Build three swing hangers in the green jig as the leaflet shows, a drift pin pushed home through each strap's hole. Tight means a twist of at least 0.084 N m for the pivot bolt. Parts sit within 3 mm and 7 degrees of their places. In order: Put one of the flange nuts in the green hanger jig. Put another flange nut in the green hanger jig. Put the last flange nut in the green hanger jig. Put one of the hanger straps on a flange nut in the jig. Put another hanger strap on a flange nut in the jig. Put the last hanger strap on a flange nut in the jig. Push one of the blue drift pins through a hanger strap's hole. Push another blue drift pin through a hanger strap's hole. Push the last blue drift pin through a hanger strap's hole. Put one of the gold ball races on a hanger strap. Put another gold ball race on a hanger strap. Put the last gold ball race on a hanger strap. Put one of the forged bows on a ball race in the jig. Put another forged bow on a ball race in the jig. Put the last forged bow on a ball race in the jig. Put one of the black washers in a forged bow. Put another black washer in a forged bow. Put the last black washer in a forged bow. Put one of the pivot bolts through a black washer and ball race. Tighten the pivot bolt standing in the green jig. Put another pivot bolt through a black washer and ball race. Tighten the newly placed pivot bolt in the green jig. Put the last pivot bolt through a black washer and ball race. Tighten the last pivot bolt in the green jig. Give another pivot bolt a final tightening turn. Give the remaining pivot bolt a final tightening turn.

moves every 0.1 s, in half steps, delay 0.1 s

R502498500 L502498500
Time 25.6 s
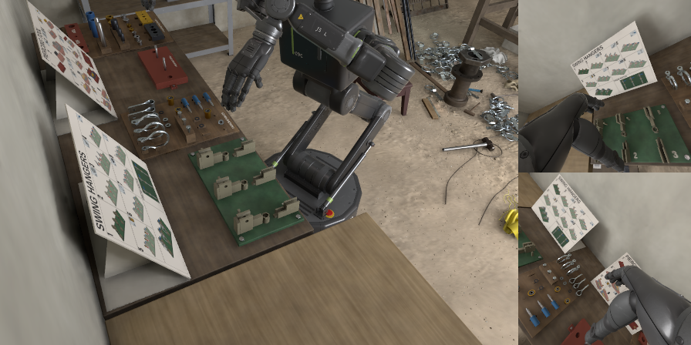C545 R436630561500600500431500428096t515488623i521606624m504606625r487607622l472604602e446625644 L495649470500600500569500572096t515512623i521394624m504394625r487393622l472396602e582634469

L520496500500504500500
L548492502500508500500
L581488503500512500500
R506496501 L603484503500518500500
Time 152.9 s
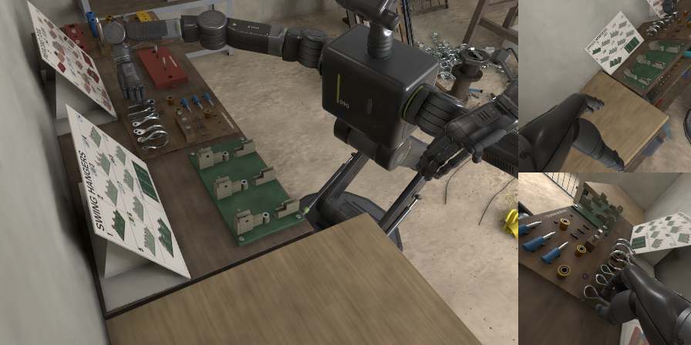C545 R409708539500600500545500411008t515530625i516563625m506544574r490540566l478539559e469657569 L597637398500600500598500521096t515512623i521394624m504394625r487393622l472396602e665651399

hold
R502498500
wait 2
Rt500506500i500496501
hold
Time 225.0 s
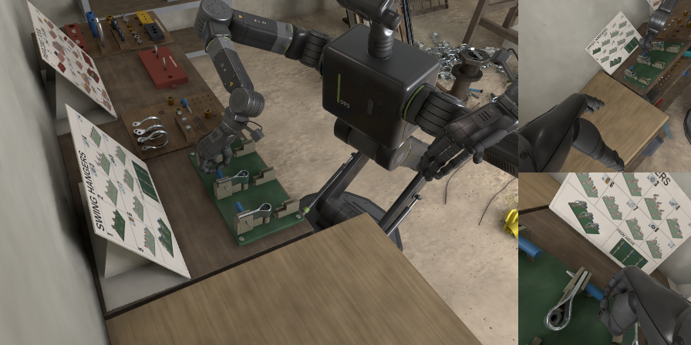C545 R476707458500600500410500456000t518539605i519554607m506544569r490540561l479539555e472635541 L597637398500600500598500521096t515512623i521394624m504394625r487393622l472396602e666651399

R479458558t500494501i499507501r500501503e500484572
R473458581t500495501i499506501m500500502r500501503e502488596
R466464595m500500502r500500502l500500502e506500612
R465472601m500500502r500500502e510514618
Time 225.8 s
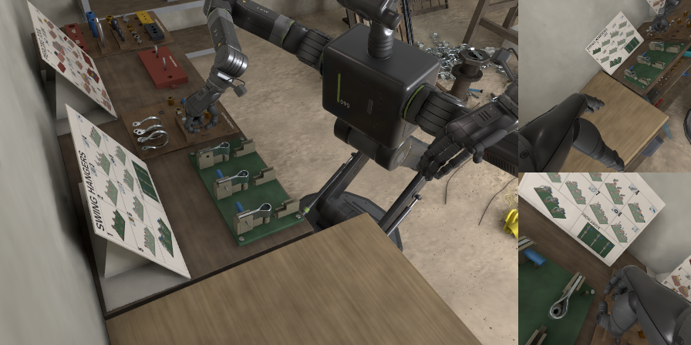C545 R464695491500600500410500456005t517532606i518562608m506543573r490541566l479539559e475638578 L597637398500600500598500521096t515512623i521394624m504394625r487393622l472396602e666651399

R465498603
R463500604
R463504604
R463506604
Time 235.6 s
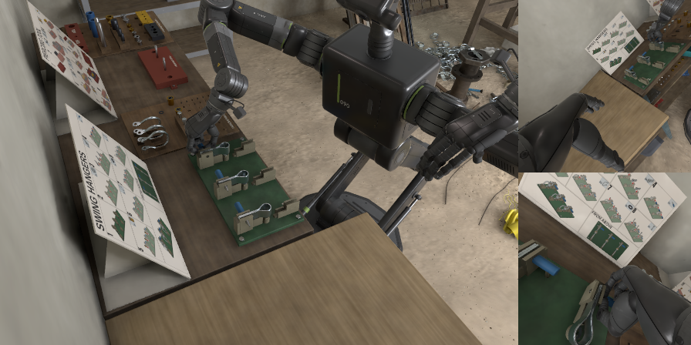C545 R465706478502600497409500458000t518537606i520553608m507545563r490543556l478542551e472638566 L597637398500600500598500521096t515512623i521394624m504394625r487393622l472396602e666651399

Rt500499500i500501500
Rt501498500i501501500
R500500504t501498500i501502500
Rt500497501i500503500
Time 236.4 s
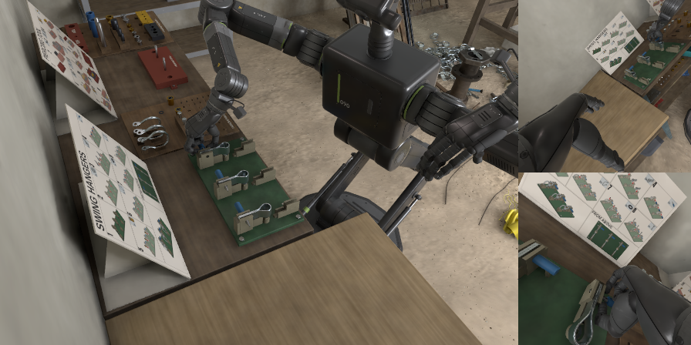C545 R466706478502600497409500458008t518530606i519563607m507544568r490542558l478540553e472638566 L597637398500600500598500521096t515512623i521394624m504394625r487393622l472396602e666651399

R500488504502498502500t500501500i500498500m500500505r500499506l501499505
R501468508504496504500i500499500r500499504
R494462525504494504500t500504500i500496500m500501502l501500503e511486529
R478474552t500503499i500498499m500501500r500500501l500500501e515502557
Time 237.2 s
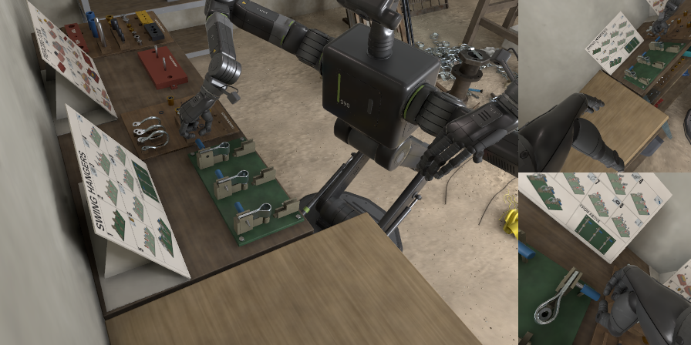C545 R460703491500600500411500455001t518535606i519558608m507543574r490540566l479539559e475640580 L597637398500600500598500521096t515512623i521394624m504394625r487393622l472396602e666651399

R507524487t500500499e490512481
R512510477t501504497i501495497m500500497r500501498l500500499e487510471
R512500477t500499500i500500501m499500500r499500500l500500501e490504473
R511496483t500503499i501496499m500500499r500500499l500500499e494496478
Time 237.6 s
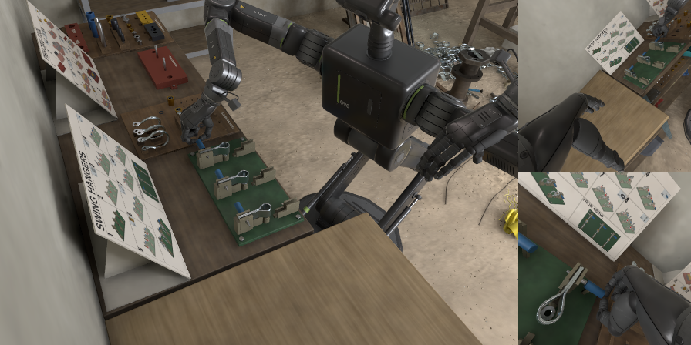C545 R461707489500600500411500455000t518538605i519554606m507543573r490540565l478539559e474643579 L597637398500600500598500521096t515512623i521394624m504394625r487393622l472396602e666651399

R507500491t500506497i501494497m500500497r500500497l501500497e497496484
Rt499500501i499502500m500500501r500500501l501500500e498502496
Ri499504502
Rt500498502m500500502r500500502l500500502
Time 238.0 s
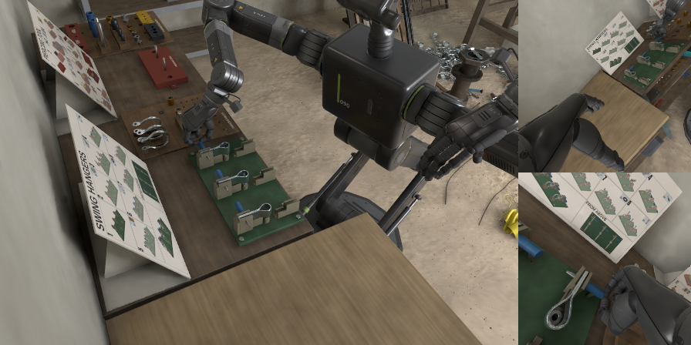C545 R462707487500600500411500455000t517539605i519554606m506543573r490540565l479539558e473643576 L597637398500600500598500521096t515512623i521394624m504394625r487393622l472396602e666651399

Ri499502501m500500501l500500501
R500496500i500501500
R497490506
R495484512
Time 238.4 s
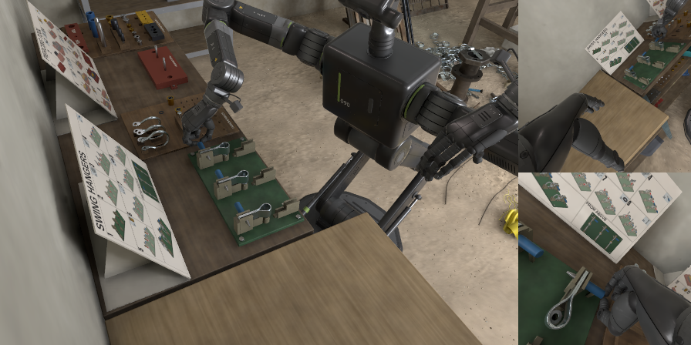C545 R462707487500600500411500455000t517538606i519556608m506543574r490540566l479539560e473643576 L597637398500600500598500521096t515512623i521394624m504394625r487393622l472396602e666651399

R495486512
hold
R500498502
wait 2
Rt500499501i499501502
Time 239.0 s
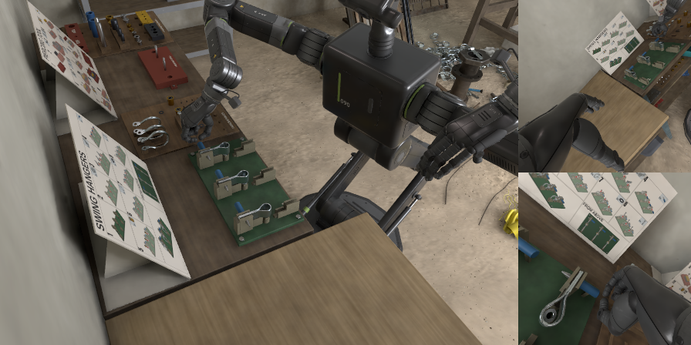C545 R461705489500600500411500455000t518538606i519557608m506543574r490540566l479539560e474643578 L597637398500600500598500521096t515512623i521394624m504394625r487393622l472396602e666651399

Rt500492508i498511511m499501511
Rt500476517i498528517m498510531
Rt500459516i501541514m498538547
Rt498460509i506533506m500559538
Rt499475502i506521499m502552519
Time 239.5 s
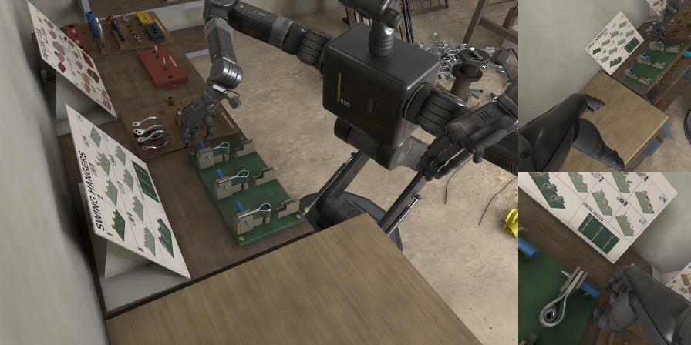C545 R461705489500600500411500455038t518515623i516585626m505553607r490540566l479539560e474643578 L597637398500600500598500521096t515512623i521394624m504394625r487393622l472396602e666651399

Rt498489498i505508498m502528503
Rt499496499m501510499
hold
hold
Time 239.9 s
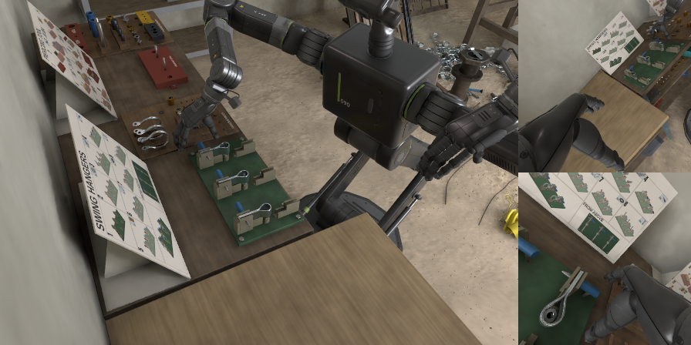C545 R461705489500600500411500455096t516489624i523605625m506604626r490540566l479539560e474643578 L597637398500600500598500521096t515512623i521394624m504394625r487393622l472396602e666651399

Rm500501500
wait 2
R501492506500492500500t500510501i500494501m500494500
R501486512500480500500t500515501i500489501m500488500
R502482522500470500500t500515501i500488501m500488500
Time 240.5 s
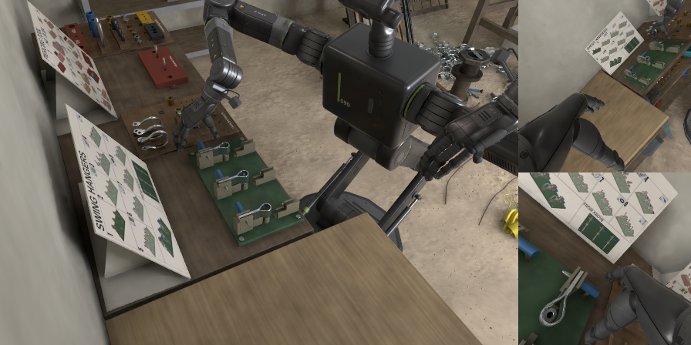C545 R461705489500600500412500453096t515490624i524604625m506605625r490540566l479539560e474643579 L597637398500600500598500521096t515512623i521394624m504394625r487393622l472396602e666651399

R502482528500462500500t500512500i500489500m500488500
R503484532500460500500t500513500i500489500m500488500
R503486534500460500500t500514500i500490500m500488500
R503488536500460498500t500513500i500489500m500488500
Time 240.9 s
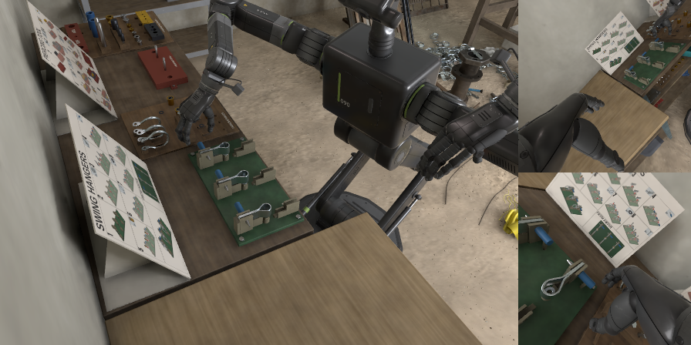C545 R461701494500600500425500433065t515508624i523588626m506589625r490540566l479539560e478647589 L597637398500600500598500521096t515512623i521394624m504394625r487393622l472396602e666651399

R503490538500460498500t500510500i500489500m500488500
R501490540500458500500t500502500i500489500m500489500
R501492540500458500500t500502500i500494500m500495500
R503492540500460500500t500499500i500499500m501500500
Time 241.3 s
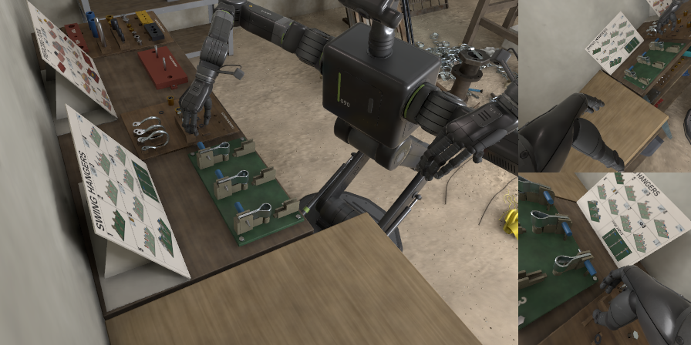C545 R462700501500600500447500415038t515521625i523575626m506574625r490540566l479539560e483653600 L597637398500600500598500521096t515512623i521394624m504394625r487393622l472396602e666651399

R503494540500460500500t500506499i500497499m500498499r500500499l500500499
R504494542500458500500t500501500i500498500m500498500r499500500l501500500
R504494542500458500500t500505499i500496499r500500499l500500499
R504494542500460500500t501512498i500493499m500494499r500500498l500501498
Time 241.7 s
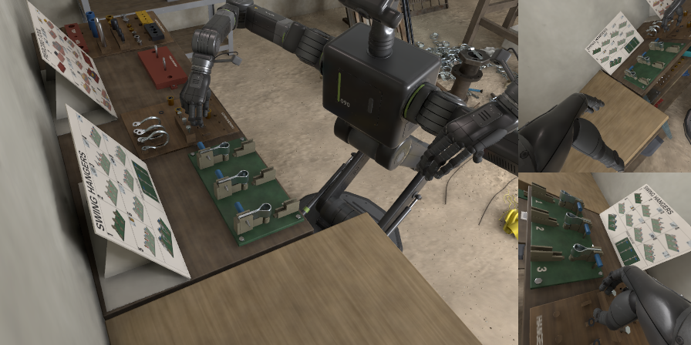C545 R463698509500600500473500404032t515524624i523571625m506571625r490540566l479539559e489658607 L597637398500600500598500521096t515512623i521394624m504394625r487393622l472396602e666651399

R504496542500460500500t499500500i501500500m500500501r500500501l500500501
R502496542500460500500t499497501i500502501m500501501r500500501l500500501
R502496542502458500500m500503501e509512507
R503496540502458500500e506510503
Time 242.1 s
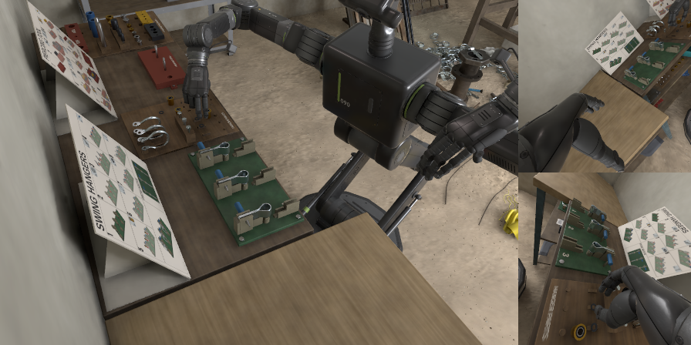C545 R463697518500600499502499400028t515526624i524569625m506569626r490540566l479539559e492662611 L597637398500600500598500521096t515512623i521394624m504394625r487393622l472396602e666651399

R503496540500460498500e504510504
R503498540500462498500
R503498538500464500500
R503498530502470500500
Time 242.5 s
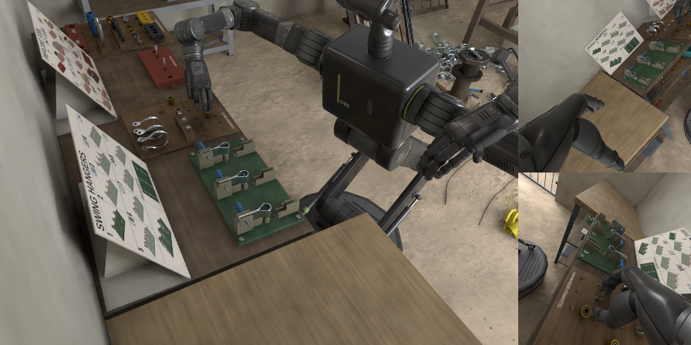C545 R464697526500600499530499404031t515524625i523570626m506570626r490540566l478539559e494664612 L597637398500600500598500521096t515512623i521394624m504394625r487393622l472396602e666651399

R502498520502480500500
R501500510502490500500
R500500504500496500500
hold
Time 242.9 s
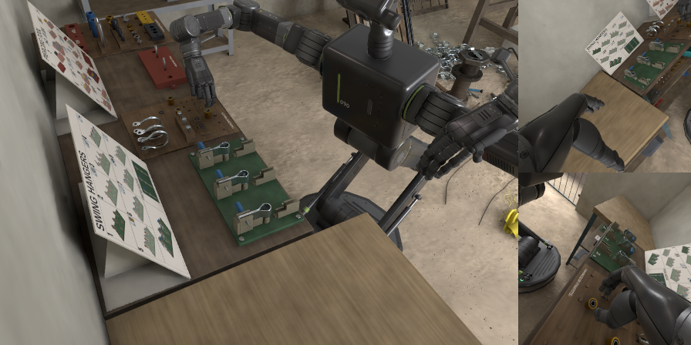C545 R464697531500600500544500410031t515524625i523570626m506570626r490540566l478539559e494664612 L597637398500600500598500521096t515512623i521394624m504394625r487393622l472396602e666651399

R500498500
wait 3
R500500498
hold
hold
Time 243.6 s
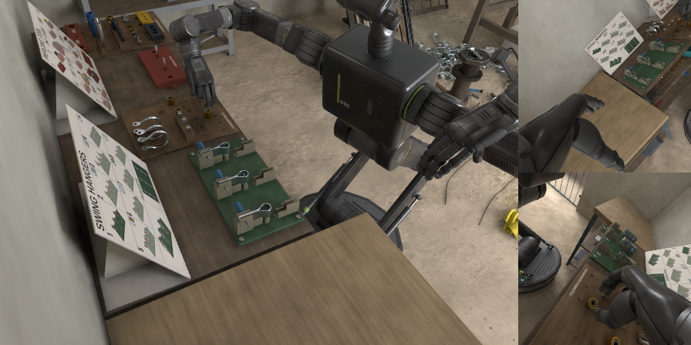C545 R464697531500600500545500410031t515524625i523570626m506570626r490540566l478539559e493663612 L597637398500600500598500521096t515512623i521394624m504394625r487393622l472396602e666651399

hold
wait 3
R502516500
R502534500
R500542500
